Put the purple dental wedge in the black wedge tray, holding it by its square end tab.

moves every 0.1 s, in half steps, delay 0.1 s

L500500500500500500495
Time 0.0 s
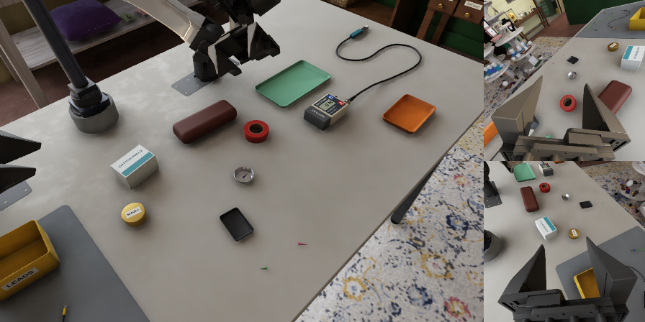C549 R424594336583552520535480408075 L498593396506527404421560512075

L507504493505504485500
L518508481514510461491
L523516466524522436500
L527524452532536415490
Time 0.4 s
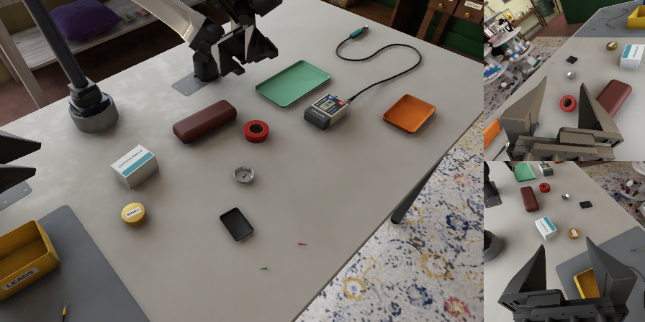C549 R424594336583552520535480408075 L498593394504529404424563516061

L526528442533550401500
L528530438533558393491
L525536441529568391500
L520542447528574393490
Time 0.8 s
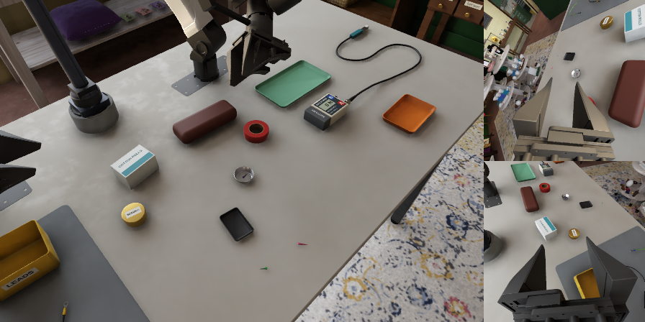C549 R424594336583552520535480408075 L500595384492544411465583544042

L516546451527580395500
L510550457527586398491
L509552459524592401500
L511556464521596401490
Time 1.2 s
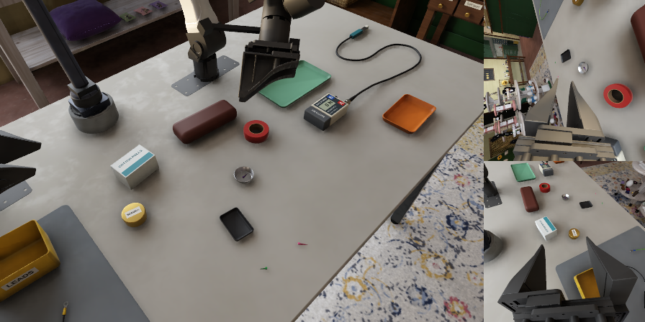C549 R424594336583552520535480408075 L502599374482558420524581553023

L512558465520602402500
L513558467516606403497
L516560467513612403500
L519562470511616404500
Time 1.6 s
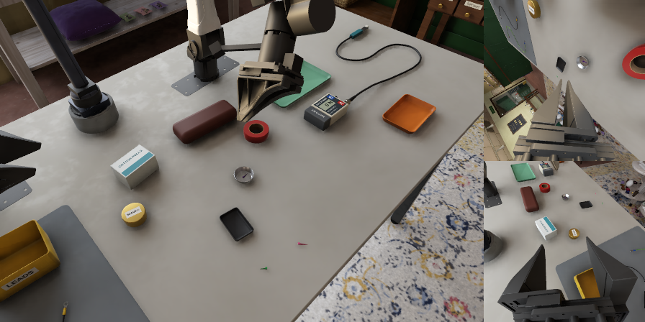C549 R424594336583552520535480408075 L503605365476571434577556532010

L519566470508618407500
L517568471507620411500
L517566474505618418500
L515560478503612425500
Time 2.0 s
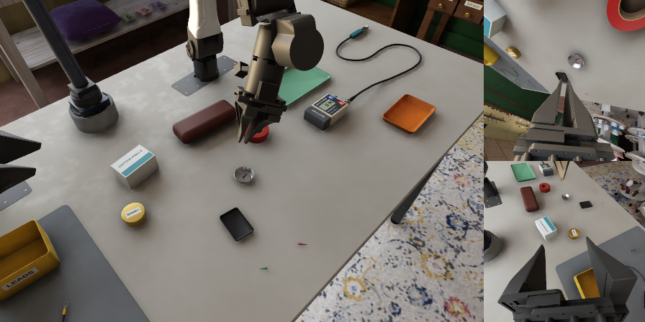C549 R424594336583552520535480408075 L503614358475582449597520484010

L515550484501596438500
L512542489500580449500
L510532494499560463500
L507524496500542473500
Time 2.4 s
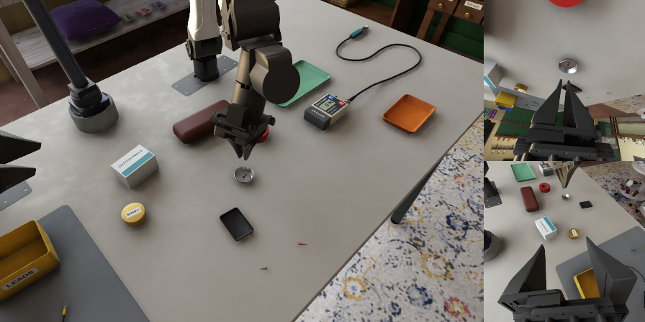C549 R424594336583552520535480408075 L503620356478589459584497446010

hold
L506510498
L506506498499508493500
hold
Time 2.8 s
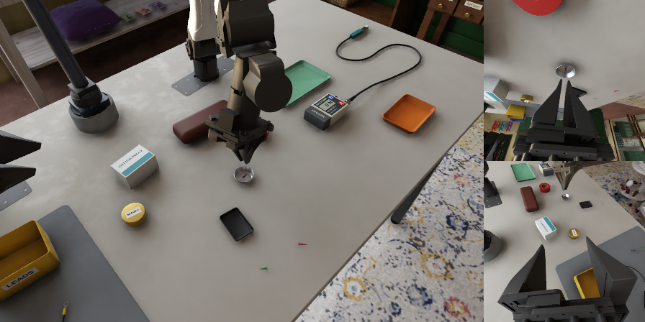C549 R424594336583552520535480408075 L503622356479590462578492438010

hold
L502504496499504499500
L493512495501508501500
L485524492504514504500
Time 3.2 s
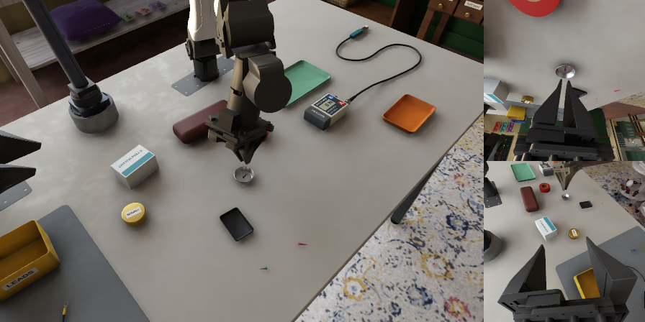C549 R424594336583552520535480408075 L503622356479590462578492438010

L484530485505516506500
L488532481502516506500
L493528483
L495524488500506503500
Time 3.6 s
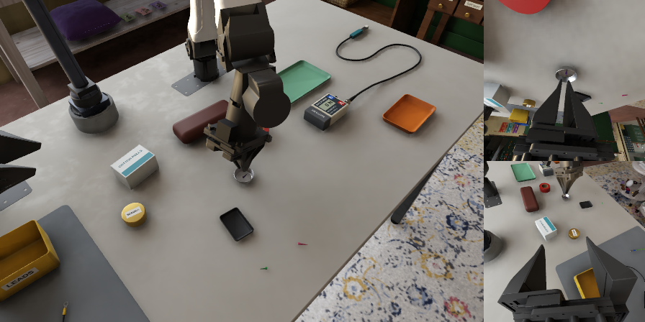C549 R424594336583552520535480408075 L502627354475591466574495433010

L496518490
L498512491499502501500
hold
hold
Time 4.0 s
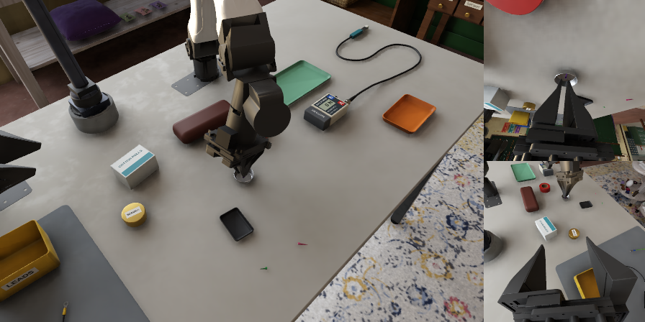C549 R424594336583552520535480408075 L502629354475591467574496432010

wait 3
L499506493497504500500
L502510490497506500500
L502514490
L500514492499506499500
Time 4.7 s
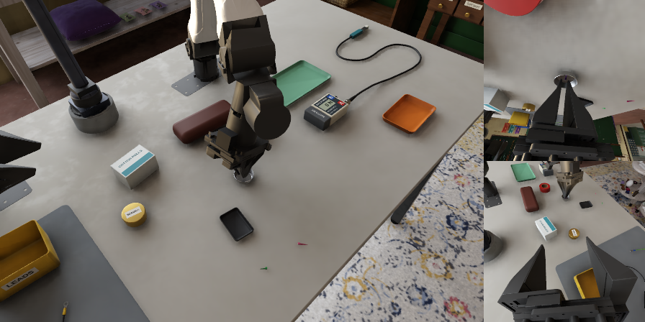C549 R424594336583552520535480408075 L502631354474591468573496432010

L499510493500504500500
L500506497500502500500
L500506497500502500497
hold
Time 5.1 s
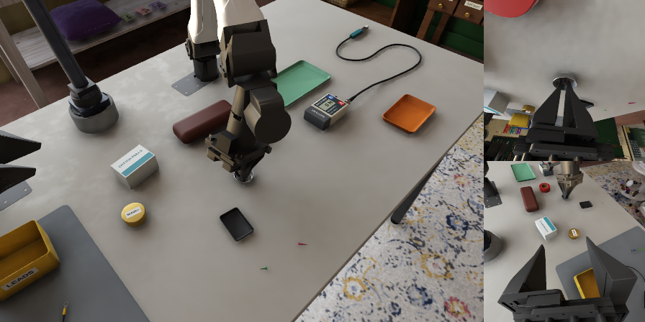C549 R424594336583552520535480408075 L502631353474591468573496431004

L499506499500502500497
hold
L500506500500502500504
hold
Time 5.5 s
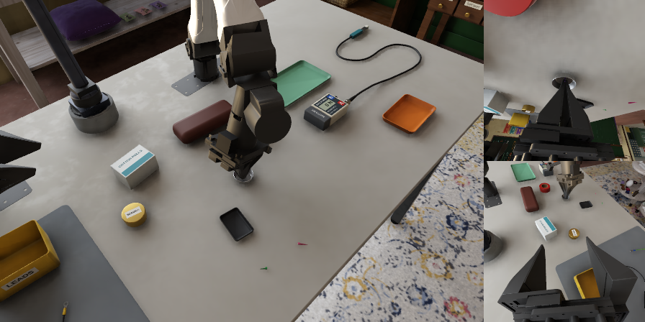C549 R424594336583552520535480408075 L502631353474591468573496431002

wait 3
L498496504503498500500
L497484508506494500500
L495468507507490499500
L496454498507484499500
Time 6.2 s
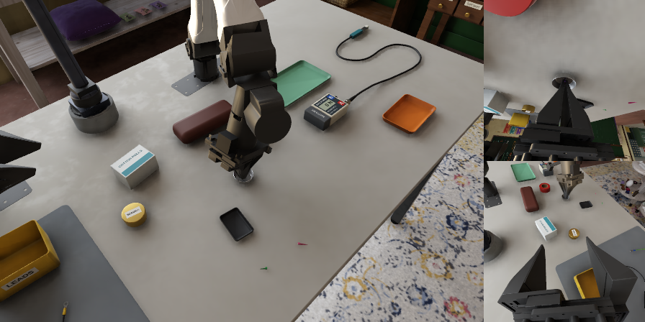C549 R424594336583552520535480408075 L502631353474591468573497432003

L495452473507478499500
L495460446506474500500
L490476423506472500500
L488494411506470500500
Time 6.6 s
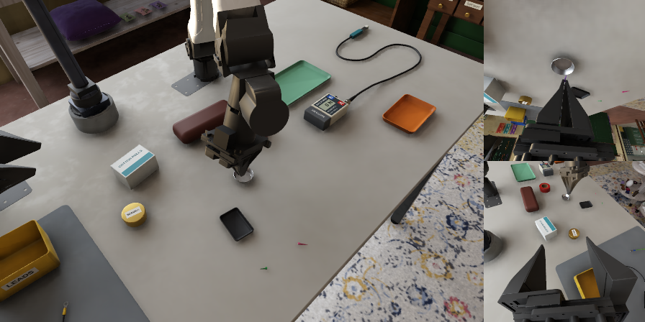C549 R424594336583552520535480408075 L501623347477591466577496437003

L486510408506472500500
L486520408504476502500
L489526419503482500500
L493530434500488500500
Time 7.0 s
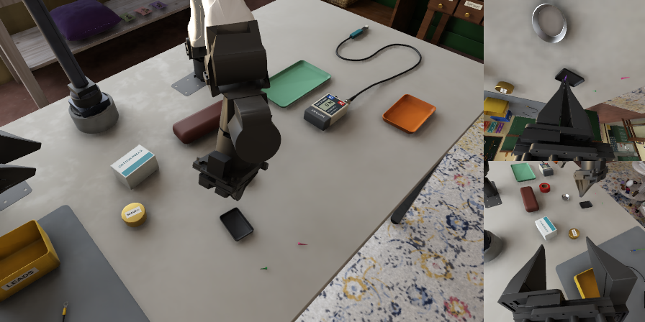C549 R424594336583552520535480408075 L499624331481591463583495445003

L495528459
L500524479
L502516487
hold
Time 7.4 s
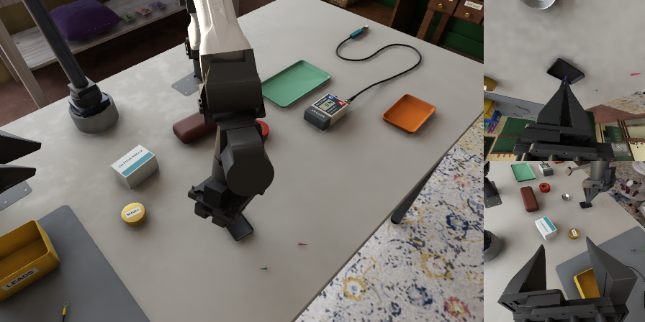C549 R424594336583552520535480408075 L498628325481591463585496447003

hold
hold
L502512496501498499500
L502520496
L502524496
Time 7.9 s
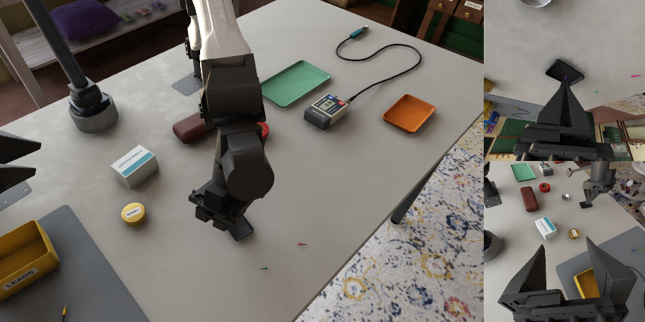C549 R424594336583552520535480408075 L498629324482591463585496448003

L503522497501498499500
L503516497501498499500
hold
hold
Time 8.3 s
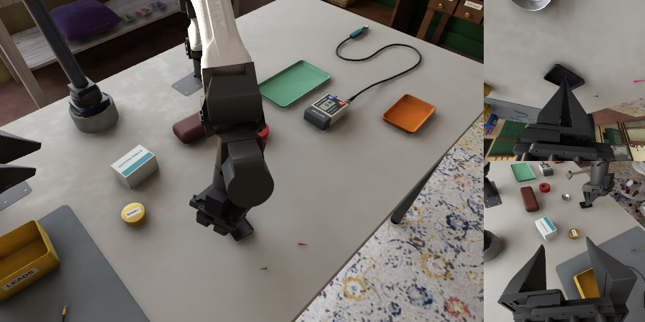C549 R424594336583552520535480408075 L498631324482592465585497447003

L500502500501500499505
L500498503501500499507
L500498506
L500498506503500500500
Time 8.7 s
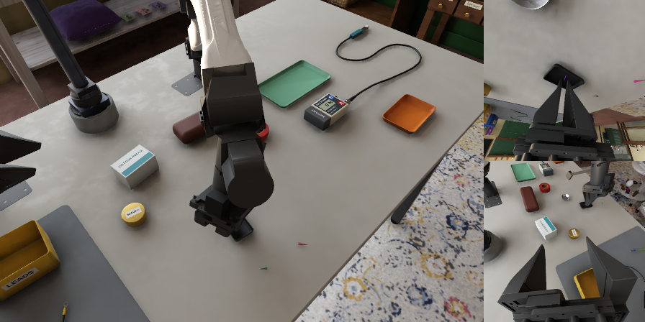C549 R424594336583552520535480408075 L498631324482592464585496447009

L499490511506500500500
L498478518507500502513
L499456525510502502500
L498436534510502502528
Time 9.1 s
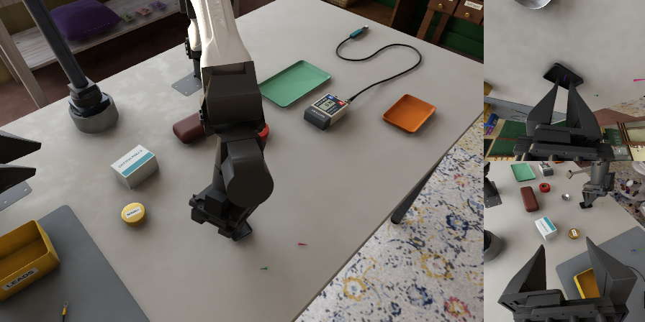C549 R424594336583552520535480408075 L498629325482592465585497447022

L499412535
L502404536504504502531
L504410526501502501500
L506426516499502501500
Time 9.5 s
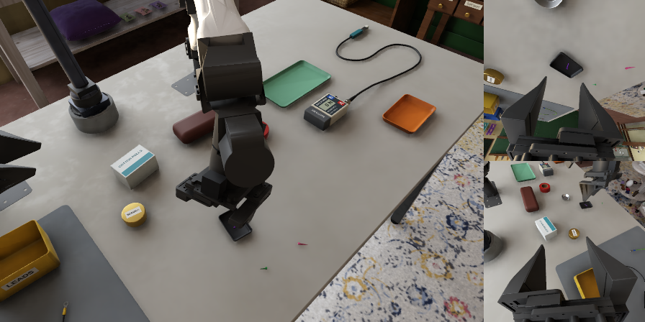C549 R424594336583552520535480408075 L499617327482592465585497447075

L504450510
hold
hold
hold
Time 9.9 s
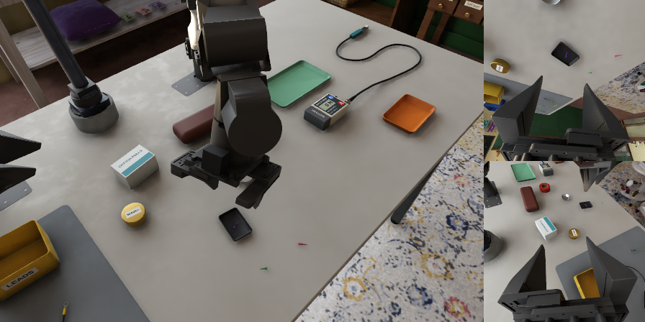C549 R424594336583552520535480408075 L500610327482591464585496448075

hold
hold
hold
hold
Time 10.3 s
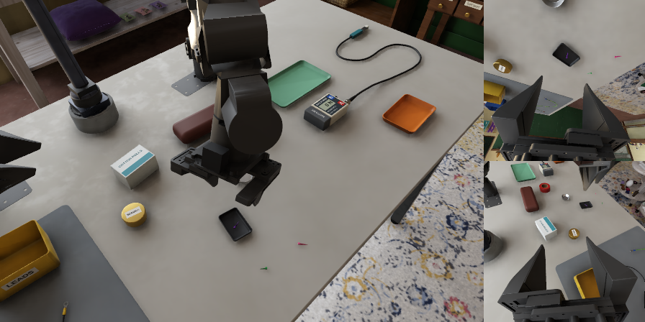C549 R424594336583552520535480408075 L500610328482592465585497448075

hold
hold
hold
hold
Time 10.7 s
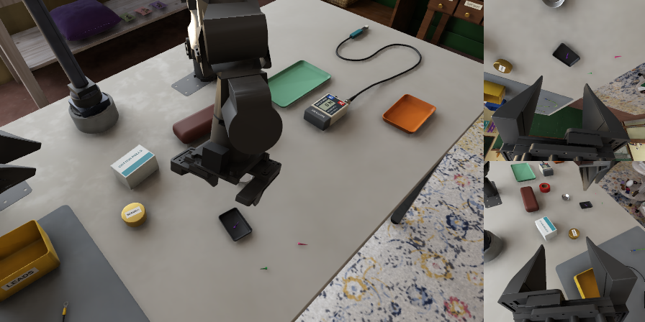C549 R424594336583552520535480408075 L500610328482592465585497448075

hold
hold
hold
hold
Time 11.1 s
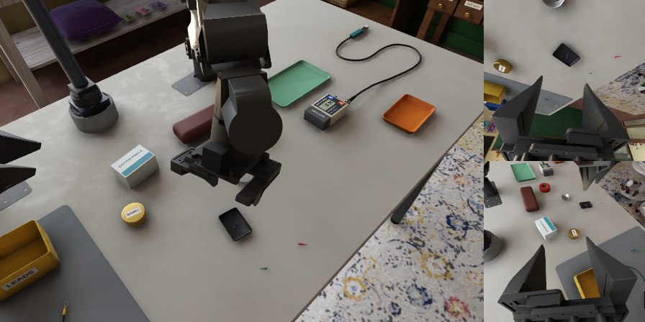C549 R424594336583552520535480408075 L500610328482592465585497448075

done
